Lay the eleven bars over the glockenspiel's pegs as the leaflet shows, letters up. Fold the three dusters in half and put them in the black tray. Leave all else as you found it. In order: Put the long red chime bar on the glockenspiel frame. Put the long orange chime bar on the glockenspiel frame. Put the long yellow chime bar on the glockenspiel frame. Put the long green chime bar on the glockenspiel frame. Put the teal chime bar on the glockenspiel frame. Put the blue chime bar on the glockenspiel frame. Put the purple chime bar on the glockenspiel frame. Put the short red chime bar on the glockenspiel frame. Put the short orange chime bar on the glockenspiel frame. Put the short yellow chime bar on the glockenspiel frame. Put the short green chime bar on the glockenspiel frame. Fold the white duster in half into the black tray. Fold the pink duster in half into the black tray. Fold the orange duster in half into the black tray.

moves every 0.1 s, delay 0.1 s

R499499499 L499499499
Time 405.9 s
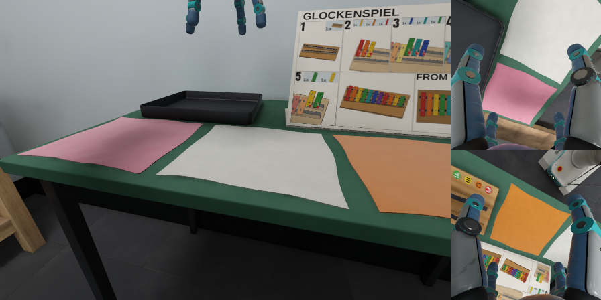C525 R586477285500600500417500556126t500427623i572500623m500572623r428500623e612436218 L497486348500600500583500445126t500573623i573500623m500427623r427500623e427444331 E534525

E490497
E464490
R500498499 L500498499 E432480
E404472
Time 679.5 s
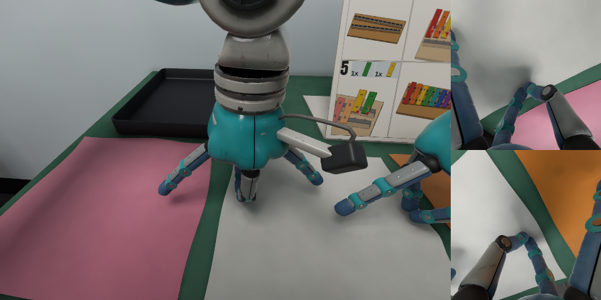C540 R554549282500600500508500400000t500496625i596500608m500506627r404500609e625487264 L504549289500600500508500400000t500505624i596500608m500494627r404500608e434480301 E504540

R500489499t500502498i498500502m500496497r502500501 L500489499t500496498i499500501m500506495r501500501
R500492500i499500501m500498496r501500501 L500492499t500498498m500503496
Rt500503498m500496496 Lm500502496
Rt500508495i498500501m500489492r501500501 Lt500497498m500504496
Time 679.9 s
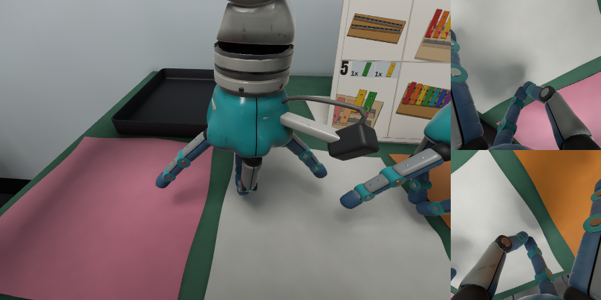C540 R554546282500600500508500400000t500495624i595500609m500505626r405500609e625485264 L504546289500600500508500400000t500505624i596500609m500494626r404500609e434478301 E504540

R500499499i495500504r505500504 L500499500t500493496i495500504m500511493r505500504
Rt500505497i495500504m500492495r505500504 Lt500495497m500509495
Rt500502499m500494497r505500504 Lt500497498i495500504m500506497r505500504
Ri497500502 Li498500501r502500502
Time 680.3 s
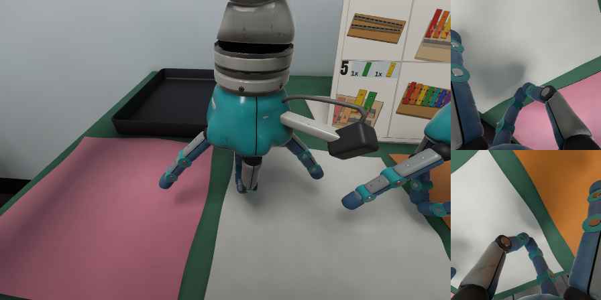C540 R554546282500600500508500400000t500497623i591500613m500506625r409500613e625485264 L504546289500600500508500400000t500503623i592500612m500494625r408500612e434478301 E504540

Rt500502498i499500501r501500501 Li500500501r500500501
Ri501500500m500494496r499500499
Ri502500499 Lr499500499
Rt500504498i500500499m500493496 Lr498500498
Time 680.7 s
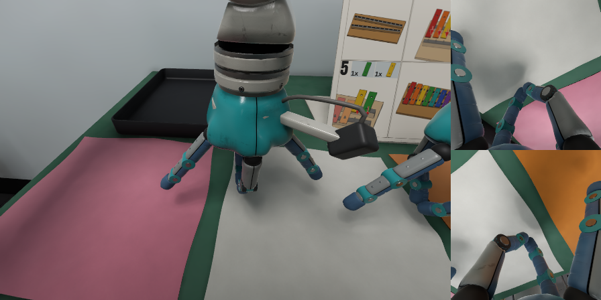C540 R554546282500600500508500400000t500496623i591500613m500505624r410500614e625485264 L504546289500600500508500400000t500504623i591500613m500494625r410500614e434478301 E504540

Ri501500499r501500501
Ri500500499r503500502
Rt500503498 Lt500498498i500500499
Rm500493496r503500502
Ri503500498m500494496 Li500500499m500506496
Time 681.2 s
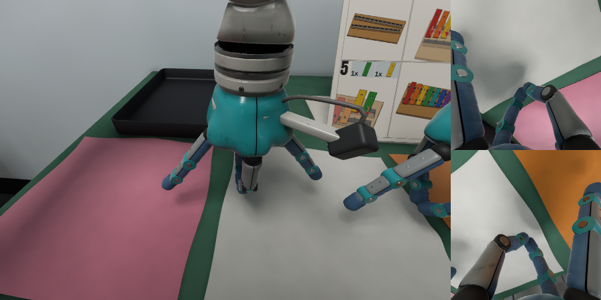C540 R554546282500600500508500400000t500496623i588500615m500506624r412500615e625485264 L504546289500600500508500400000t500504623i591500613m500494625r410500614e434478301 E504540

Lt500496498i499500501m500507496r498500498
Lt500500499i498500502m500503498r498500499
Lt500517506i494500505m500484505r503500502
Lt500541507i489500507m500457506r508500504
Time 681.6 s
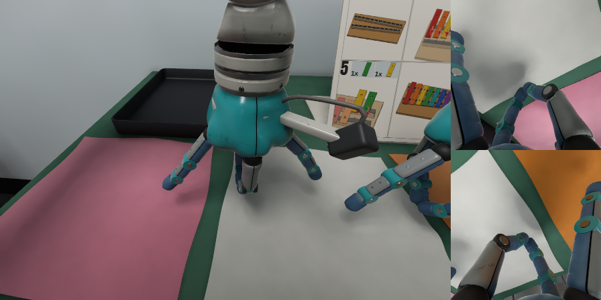C540 R554546282500600500508500400000t500496623i590500614m500506624r413500616e625485264 L504546289500600500508500400000t500505623i590500614m500495624r410500614e434478301 E504540

Rt500502498 Lt500560502i485500508m500443503r514500508
Lt500548497i487500507m500447497r514500507
Rm500495497 Lt500530495
Rm500495497 Lt500517494m500480493
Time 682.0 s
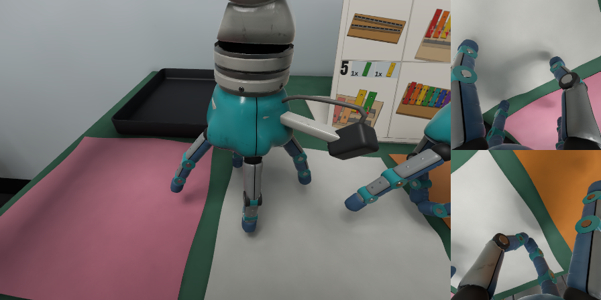C540 R554546282500600500508500400000t500495622i591500613m500505623r413500616e625485264 L504546289500600500508500400109t500563627i576500622m500440629r424500622e434478301 E504540

Lm500491496
hold
Rt500499500i499500501m500499499r501500501 Lt500501499
Rt500481507i495500504m500517506r504500503 Lt500498500
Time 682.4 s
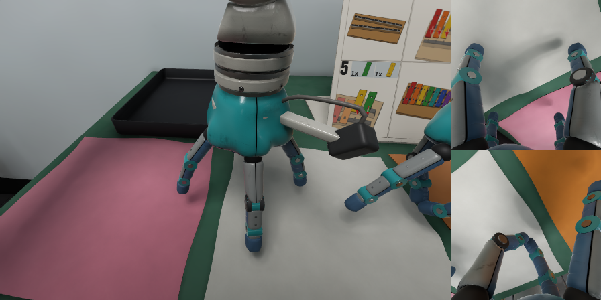C540 R554546282500600500508500400000t500495622i591500613m500505623r413500616e625485264 L504546289500600500508500400126t500574623i573500623m500428624r427500623e434478301 E504540

Rt500456508i489500507m500542507r509500505
Rt500445504i487500508m500556504r512500507
Rt500453497i487500506m500552497r511500505
Ri490500504m500533494
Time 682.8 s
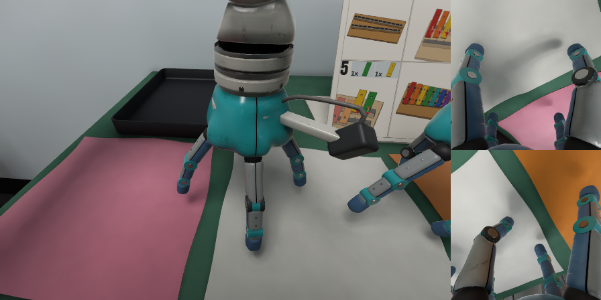C540 R554546282500600500508500400065t500459631i582500619m500537631r420500620e625485264 L504546289500600500508500400126t500572623i573500623m500427624r427500623e434478301 E504540

Rt500483494i494500502m500520493
Rm500510496
hold
Rt500503499i494500500m500497499r505500500 L500499499500499500500t500494500i495500500m500505500r506500500
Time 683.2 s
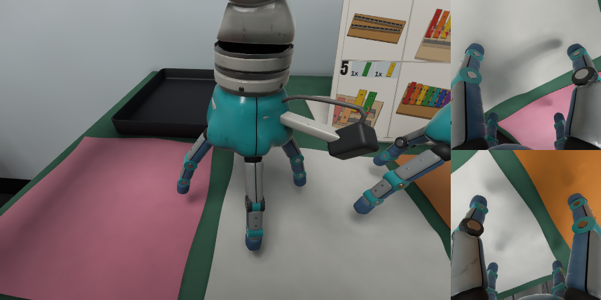C540 R554546282500600500508500400126t500427624i573500623m500573624r427500623e625485264 L504546289500600500508500400126t500572623i573500623m500427623r427500623e434478301 E504540

R500498499500502500500t500505500 L500498499499496500500
R500498499500504501500t500505500i495500500m500495499r505500500 L500498499499493500500r505500500
R500498500500505501500t500504500i495500500m500498499r504500500 L500498500499491499500t500497500i496500499m500503499r504500500
R500497500500505501500t500504500i496500500m500497499r504500500 L500497500499488499500t500497500i496500499m500503499r504500500
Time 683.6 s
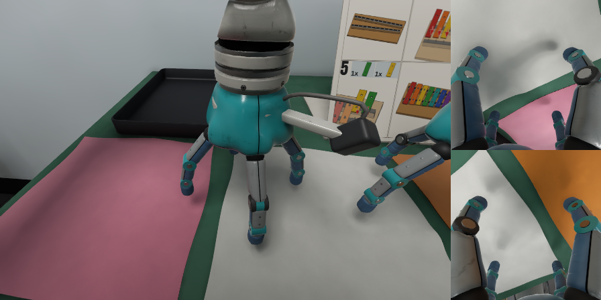C540 R554546282499600500505500400123t500432623i567500623m500568624r433500623e625485264 L504546289500600499514499401121t500567623i568500624m500432624r433500623e434479301 E504540

R500497499500507501500m500496500r504500500 L499497499499484500500i496500500m500504500
R500497499499508501500t500503500 L500497499498482500500t500500501i497500501r503500501
R499497499499508502500t500502501i494500501m500495501r505500501 L501497499498482499500t500492502i486500502m500514502r514500502
R499497500500508502500t500510502i483500502m500484502r516500502 L500497500499483499500t500498501i495500501m500505501r505500501
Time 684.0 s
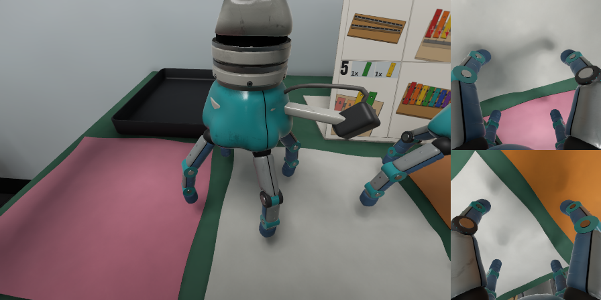C540 R554546282498600499495499400115t500436623i563500623m500564623r437500623e626485263 L504545289502600497535497406115t500564623i564500623m500436623r437500623e432480301 E504540

R500498499500508501500t500502501i495500501m500496501r504500501 L500498499499483500500t500489501i483500501m500517502r517500501
R500498499500508501500t500510501i487500501m500486501r514500501 L500498499498483500500t500503498i507500498m500494498r493500498
R499498499499509501500t500495498i510500498m500508498r491500498 L501498499498483499500m500493498
R499498500499509501500 L500498499499482499500i511500498
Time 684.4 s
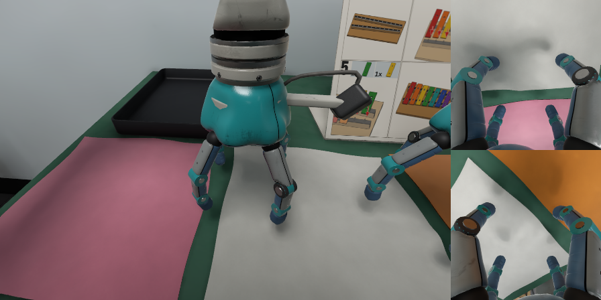C540 R554545282495600499482498402096t500443625i551500625m500553625r448500625e626486262 L504545289504600495561494421100t500558624i554500624m500445625r446500625e431481301 E504540

R500498500500508502500 L500498499499482499500
R500498499500508502500 L501498499498483500500t500501500i502500500
R499498499500508501500i502500500 L501498499498483500500m500499500r499500500
R499498500500508501500 L501498499498482499500
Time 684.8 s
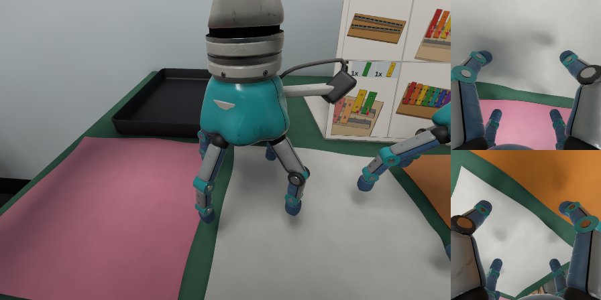C540 R554545282493600499471497404111t500437623i562500623m500562623r438500623e627486261 L504545289506600494577492437112t500563623i563500623m500438623r438500623e430482300 E504540

R499498500500508502500 L501498499499482499500
R499498499499508502500 L501498499499483500500
R499498499499508501500 L501498499498483500500
R498499499500508501500 L501499500498482499500
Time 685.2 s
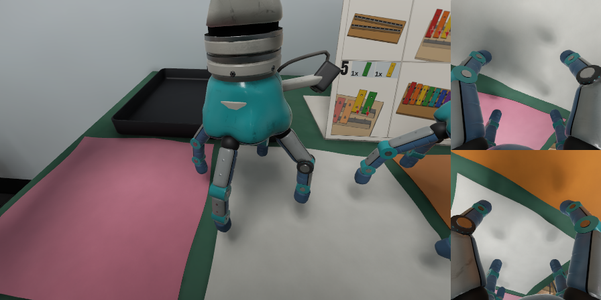C540 R553544282490600499459495409112t500437623i563500623m500563623r438500623e628487260 L505544289508599494591490460113t500563623i563500623m500437623r437500623e429484300 E504540

R498499499500508501500 L501499500499482499500
R499499499499508501500 L501498499499483499500
R499498500499508502500 L501498498498483499500
R498498500500509502500 L502499499498483500500
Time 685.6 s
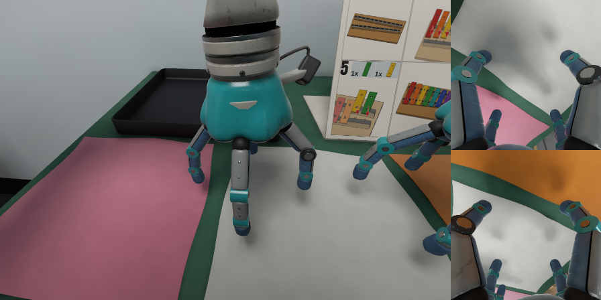C540 R553544282488599499447493415112t500437623i563500623m500563623r438500623e628488259 L505544289512599494599488489113t500563623i563500623m500437623r437500623e427486300 E504540

R498499499500509501500 L502499499498483500500
R498499499500508501500 L502499499499482499500
R498499499500508501500 L501499499499482499500
R497499500500508502500 L502499498498483500500
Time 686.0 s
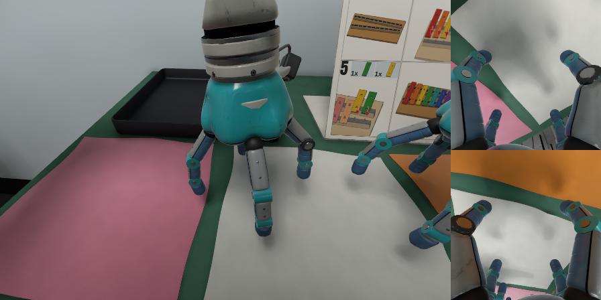C540 R552544282487599500438492422112t500437623i563500623m500563623r438500623e628488259 L506544289514599494598487513113t500563623i563500623m500437623r437500623e427488299 E504540

R497499500499508502500 L504499498498483500500
R494501500499508501500 L506501498498482499500
R490505500500508501500 L510505498499483499500
R488507501500508501500 L512507497499484500500
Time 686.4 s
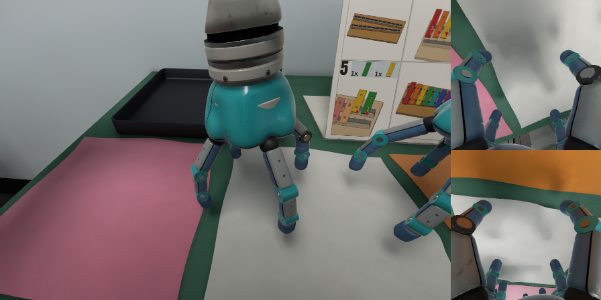C540 R550545282485599501429490430112t500437623i563500623m500563623r438500623e627490259 L508545288516599495591487539113t500563623i563500623m500437623r437500623e428490299 E504540

R488507501500507501500 L513507496499486500500
R489506501500505501500 L511506497499489500500
R492504500500503501500 L508504498499492500500
R495502500500502501500 L505502499500495499500
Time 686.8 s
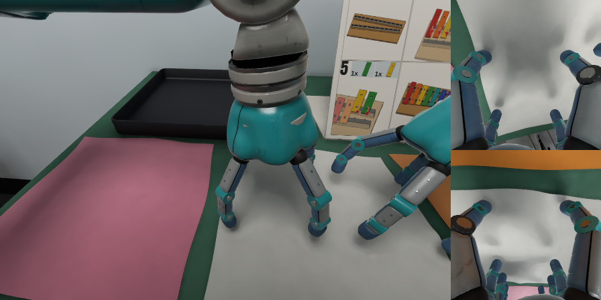C540 R545548283483599502422488438112t500437623i563500623m500563623r438500623e624495261 L513548287517599497580488558113t500563623i563500623m500437623r437500623e433494297 E504540

hold
L500499499500500500500
hold
L500498499
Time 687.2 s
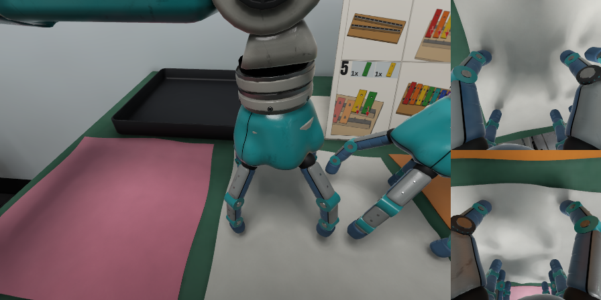C540 R544549283482598502421487439112t500437623i563500623m500563623r438500623e623496261 L514549287518598498578488561113t500563623i563500623m500437623r437500623e433494297 E504540

R500499497 L500499499
R500500495 L500501499
R500502495 L500502499
R500502497 L500502499
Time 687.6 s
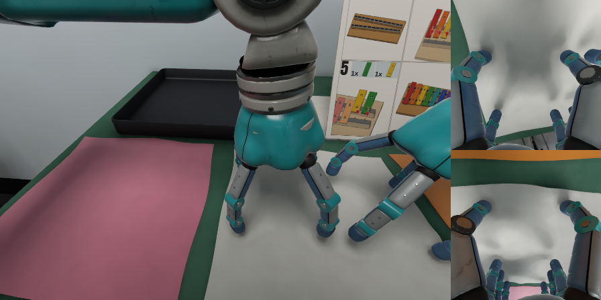C540 R544549282482598502422487439112t500437623i563500623m500563623r438500623e623496261 L514549287517598497578488561113t500563623i563500623m500437623r437500623e433495297 E504540

R499502498 L501502499
R499502499 L501502499
R500502500 L501502499
R500502500
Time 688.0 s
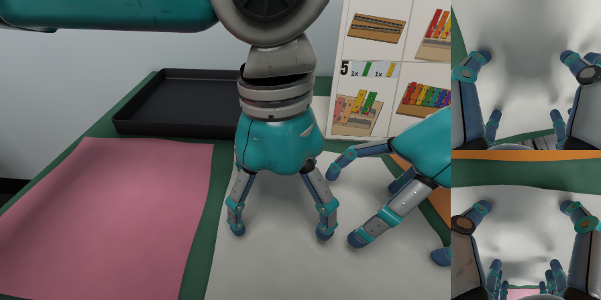C540 R544551282482598503422488439112t500437623i563500623m500563623r438500623e623497260 L515551287517598498578488561113t500563623i564500623m500437623r437500623e434495297 E504540

L501502500
R500502499 Li499500500
hold
hold
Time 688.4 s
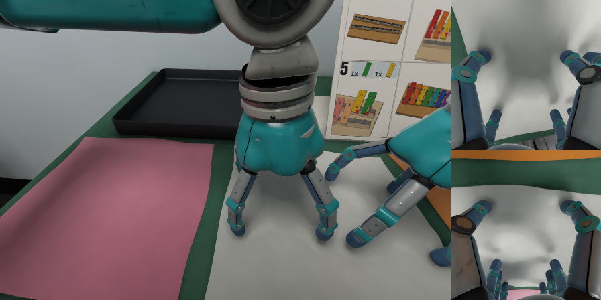C540 R544551282483599502422488439112t500437623i563500623m500563623r438500623e623497261 L515551287516599498579488561113t500563623i563500623m500437623r437500623e434495297 E504540

Rt500505501i494500501m500495501r505500501 Lt500496501i494500501m500505501r505500501
R501502499t500512501i484500502m500485502r515500502 L499502500t500489501i483500502m500516502r516500502
R502502499t500520501i473500501m500474501r526500501 Lt500498501i497500501m500502501r502500501
Rt500526499i463500498m500466497r534500497 L498502500t500494501i486500502m500513502r510500501
R501502501t500523498i463500497m500472495r528500495 Lt500503499i497500500m500503500r498500499
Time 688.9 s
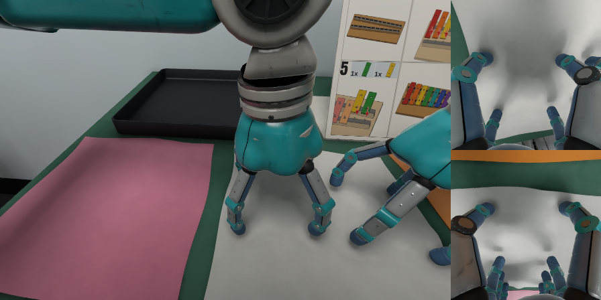C540 R544551281484599502421488439093t500444624i560500623m500551625r449500625e623497261 L514551287516599498579488561104t500556624i560500623m500439623r446500625e434495297 E504540

R501502501t500518497i469500495m500481495r519500495 L498502500t500500499i496500500m500504500
R502501500t500507498i487500496m500494497r506500497 L497502500t500500499i495500500m500504500r499500499
R502499498t500494501i508500501m500510502r490500502 L497502500t500497499i495500500m500505500
R502499499i514500503m500515503r485500503 L497502500t500496500i494500500m500506500r503500499
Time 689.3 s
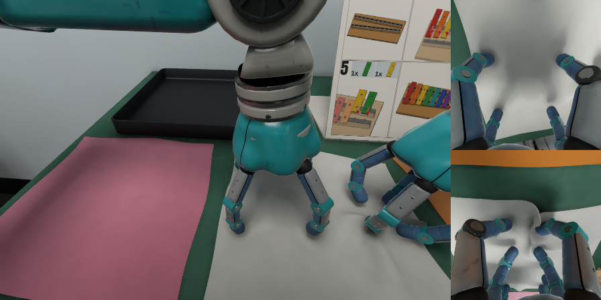C540 R545552281483598502422488439042t500468621i524500620m500524620r477500620e624497259 L514551287517599498579488561104t500557623i559500623m500440623r445500624e433495297 E504540

Rt500482501i525500503m500525503r475500503 L497502500t500496500i494500500m500506500
R502499500t500492501i511500501m500511501r489500501 L497502500i493500500m500506500r504500499
R503500500t500485501i517500501m500512500r488500500 L497502500t500498500i493500501m500507501r503500500
R503501499t500493501i512500501m500503500r496500500 L497502500i493500501m500507501r505500500
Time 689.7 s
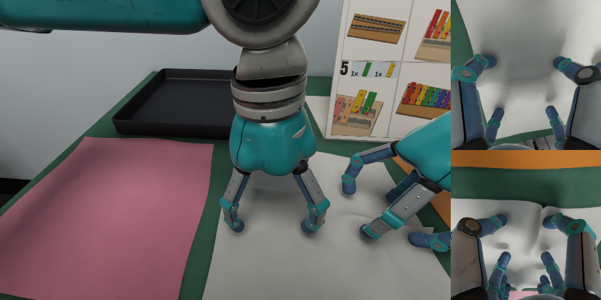C540 R545551281482598503422488439073t500457623i539500622m500543623r457500623e625497259 L513551287517599498579488561095t500553623i555500622m500444622r449500623e432495297 E504540

R503501499t500492501i513500501m500503500 Lt500498500i493500501m500507501
R503502499t500497500i509500501m500498500r501500500 L498503501t500492500r505500500
R504503499t500499500i502500501r502500500 L498503501t500497500i494500500
R504503499t500508499i488500499m500487499r513500499 L497503500t500492500i494500500m500506500r505500500
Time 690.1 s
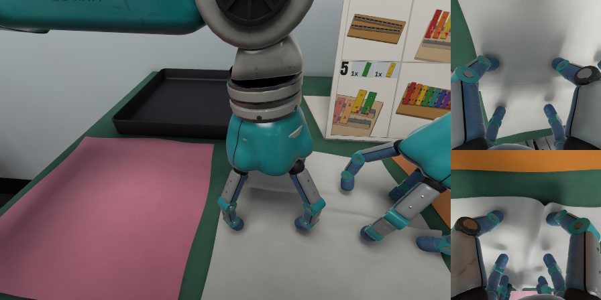C540 R546551281482598503422488439079t500454623i543500623m500546623r453500623e625496259 L512551287517599498579488561089t500550623i552500623m500447623r453500623e432495297 E504540

R505503499t500517497i476500494m500476495r524500495 L497503500t500499500
Rt500525495i468500490m500468491r532500491 L497503501t500493500i494500500m500511500r505500500
R502502499t500523494i472500490m500474491r526500491 Lt500496500i494500501m500506501
R501501499t500515497i486500497m500487497r514500497 L497502500t500496500i494500501m500512501r505500500
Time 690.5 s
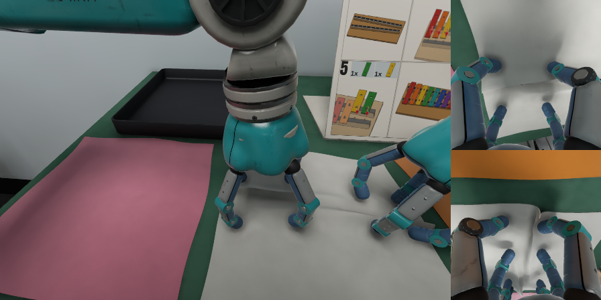C540 R547552281483598503421488439046t500467621i524500619m500526620r474500620e626496258 L511551287517599498579488561081t500544623i549500622m500450622r458500623e431495297 E504540

R502501499t500490504i520500508m500517507r483500507 L497502500t500496500i494500501
Rt500485505i525500509m500522508r478500508 L497503500t500495500i489500500m500512500r505500500
R502499500t500486504 L497503500t500499500i495500500m500504500r502500500
R503501500t500490503i514500503m500508501r493500501 Lt500493499i489500499m500511499r511500498
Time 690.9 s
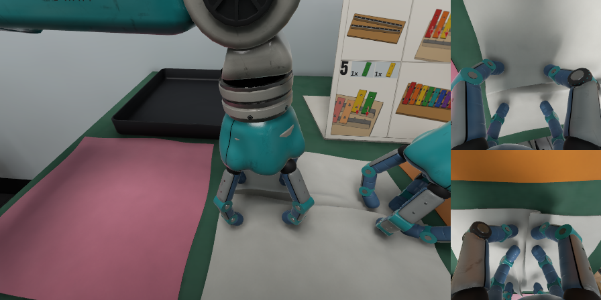C540 R548552281482598503422488439037t500475620i521500620m500526622r474500622e626496257 L510551288517599498579488561069t500539623i544500623m500456623r462500623e430495297 E504540

R503502499t500492503i512500503 L498502501t500497500i497500500m500503500r503500500
R503502499t500491503i512500503 Lt500496500i495500500m500505500r502500500
Ri513500503 Li496500501m500505501r499500501
R503503499t500490502i514500503 Lm500505500
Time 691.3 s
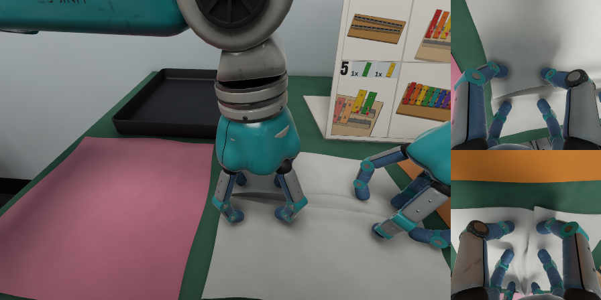C540 R548552281482598503422488439049t500471622i528500621m500533623r467500623e627496257 L510551288517598498579488561059t500534623i539500623m500461623r467500623e429495297 E504540

Rt500489502i515500503 Li495500500
Ri516500503 Li495500500m500504500
Rt500488502i516500503 Lt500494498i491500498m500508498r509500497
Rt500489502i516500503 Lt500486496i481500495m500518495r519500494
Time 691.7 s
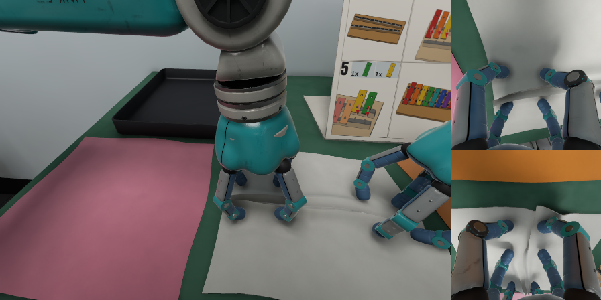C540 R548552281482598503422488439051t500469622i529500622m500533623r467500623e627496257 L510551288517599498579488561055t500533623i537500623m500465623r467500623e429495297 E504540

Rt500489502i517500503 Lt500501500i497500500m500501500r499500500
Rt500490502i517500503 Lr493500502
Rt500490502i518500503
Rt500490502 Li505500502m500494502
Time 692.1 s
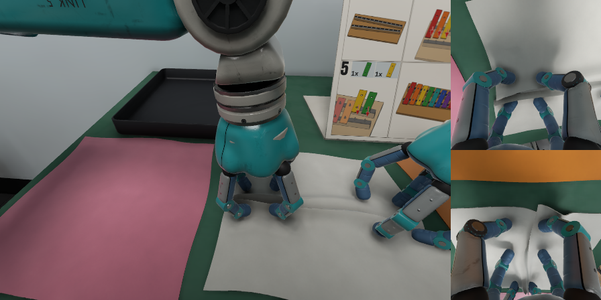C540 R548552281482598503422488439053t500467623i531500622m500533623r467500623e627495257 L510552288517598498579488561044t500530622i528500621m500472622r473500622e429496297 E504540

Rt500498501i507500502m500497500r502500500 L500500500t500500501i502500501m500499501r501500500
R504504499t500507498i491500498m500489497r511500497 L499501500t500493499i493500499m500508499r510500498
R505503499t500516495i479500492m500478492r522500492 L499502500t500497500i499500501m500501501r504500500
R505503498t500522492i471500487m500472488r529500487 L498502500t500496499i495500499m500506499r506500499
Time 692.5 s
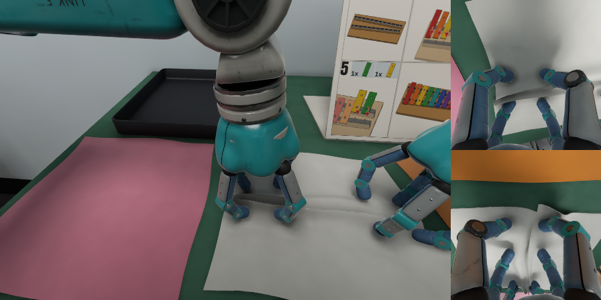C540 R548552281482598503422488439050t500467623i530500622m500531622r469500622e627495257 L510552288517598498579488561047t500532623i529500622m500471622r470500623e429496297 E504540

Rt500518493i476500489m500477490 Lt500491497i486500496m500514496r512500496
R501500500t500513495i484500493m500485494r515500494 L498502500t500499500i499500500m500502500r502500500
R501500500t500488507i515500510m500515510r484500510 L498501500t500494498i492500498m500508497r509500497
R502501499t500487508i518500510m500516509r482500511 L498499500t500501502i504500503m500496503r496500503
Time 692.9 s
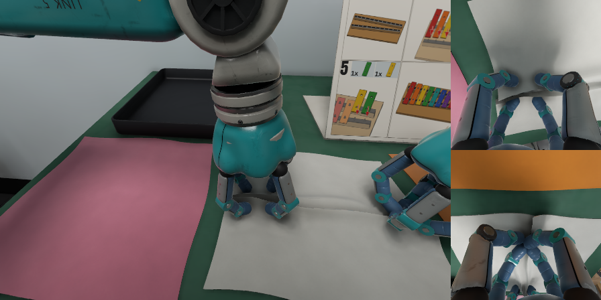C540 R549553281483598502422488439005t500489615i505500613m500508614r494500613e628495256 L509552288517598497579488561031t500524621i521500620m500480620r480500620e428496296 E504540

R501502499i513500508m500512507r487500508 L497500500t500498500i498500500m500502500r502500500
R502503500t500492505i510500504m500506503r494500503 Lt500493497i489500496m500511496r510500496
R503503500t500494504i507500504m500502501 L498501500t500497501i500500502m500500502r501500501
R504503499t500501500i496500499m500490496r511500495 L498500500t500499502
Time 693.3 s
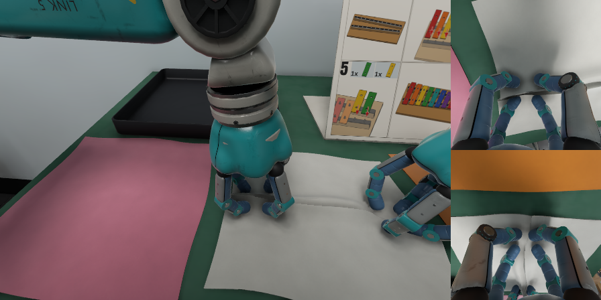C540 R550553281482598503422488439023t500484620i514500620m500521622r479500623e628495255 L508553288517598498579488561022t500520620i516500619m500485619r484500620e427496296 E504540

R504503499t500508496i485500493m500479489r522500489 Lt500501503i503500504m500497504r497500504
R504503499t500513493i479500487m500473484r528500483 L498500500t500497501r500500502
R503502499i482500489m500480488r520500488 Lt500496498i498500500m500502500r506500498
Rt500508497i487500492m500486492r513500493 L497501500t500496500i500500502m500499502r503500500
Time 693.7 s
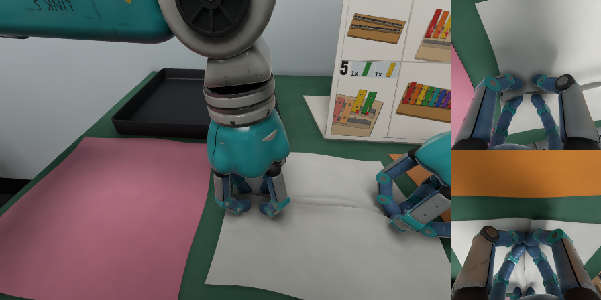C540 R551554281482598503422488439003t500491617i505500616m500507616r494500616e629495254 L507552288518598498579488561022t500520623i515500621m500485621r481500623e426496296 E504540

R501500499 L497501500t500496498i497500499m500503499r506500497
R502501498t500507497i487500492m500486492 L497501500t500490496i488500494m500513494r515500493
R502502498t500508496i486500491m500485490r514500491 L497502500t500483491i478500486m500523486r524500485
R502502498m500484490 Lt500484490i478500485m500522485r522500485
